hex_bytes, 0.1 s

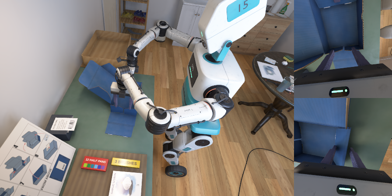R -30 784 810, -2 99 -13, 11 13 99, 56. L -59 745 590, -1 100 1, 99 2 -11, 74. Base. Camera 826, 8 74 66, 99 -11 0

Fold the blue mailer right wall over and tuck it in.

80483280A7867F68029138008008008008008006AE800800800
